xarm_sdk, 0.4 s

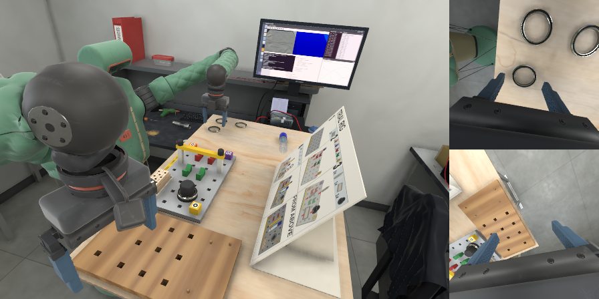R 628 -686 1276, 0 0 -100, -31 -95 0, 110. L 531 91 1121, 0 0 -100, 100 -6 0, 78. Base. Camera 817 -861 1581, -20 83 -52, 96 27 6
right.set_servo_cartesian([628.0, -685.8, 1276.0, 179.8, 0.1, -17.9])
right.set_gripper_position(850)
left.set_servo_cartesian([530.8, 91.4, 1120.5, -180.0, -0.2, 86.7])
left.set_gripper_position(601)
base.move(0.0, 0.0, 0.0)

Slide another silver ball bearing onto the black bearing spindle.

right.set_servo_cartesian([627.9, -685.6, 1276.2, 179.8, 0.0, -18.0])
left.set_servo_cartesian([531.3, 92.1, 1093.3, -180.0, -0.1, 86.7])
